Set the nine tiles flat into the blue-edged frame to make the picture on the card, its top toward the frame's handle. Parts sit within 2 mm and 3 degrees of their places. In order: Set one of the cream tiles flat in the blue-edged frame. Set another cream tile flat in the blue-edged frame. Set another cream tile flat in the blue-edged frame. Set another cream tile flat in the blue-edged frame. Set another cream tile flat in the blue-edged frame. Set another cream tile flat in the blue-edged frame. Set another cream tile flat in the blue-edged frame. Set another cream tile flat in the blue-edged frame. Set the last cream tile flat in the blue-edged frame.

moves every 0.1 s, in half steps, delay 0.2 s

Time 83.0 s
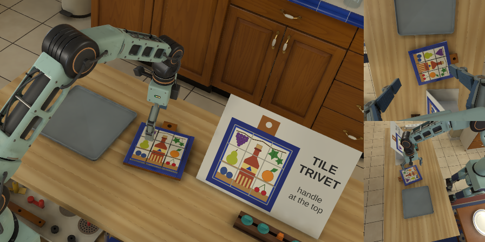C544 R519763516500600501525499597138e465658456

hold
hold
hold
hold
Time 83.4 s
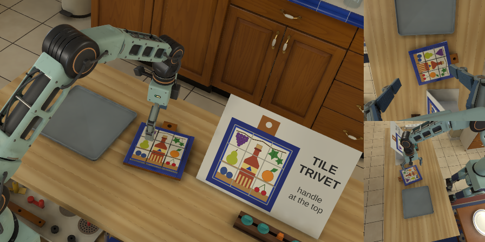C544 R519763516499600501525500597138e466658456

hold
hold
hold
hold
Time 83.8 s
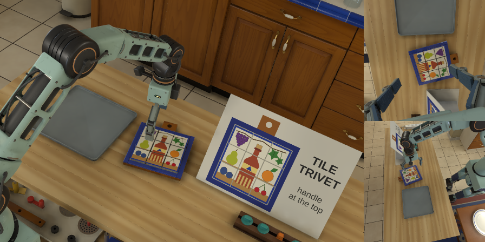C544 R519763516499600501525500597138e466659456

done
